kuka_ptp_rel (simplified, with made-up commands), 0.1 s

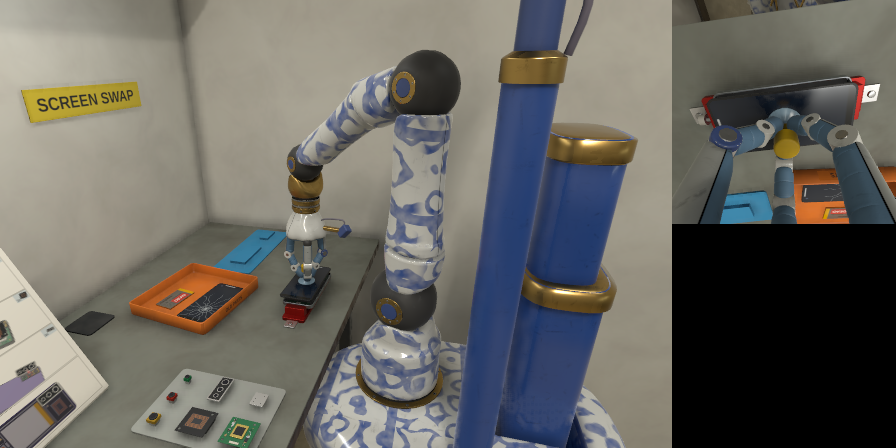R joints 20 -8 -16 132 0 56 -87, 287 -159 61, 2 4 -100, 62 78 4, 6, tips 0 -10 147, 10 6 146, -10 6 146. Torso joints 329. Base. Camera 18 598 505, 24 -90 -38, -97 -25 -1

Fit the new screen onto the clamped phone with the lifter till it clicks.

PTP_REL {A1 0.02, A2 0.23, A3 -0.11, A4 0.29, A5 0.07, A6 -0.49, A7 -0.29}
GRIP(0.0)
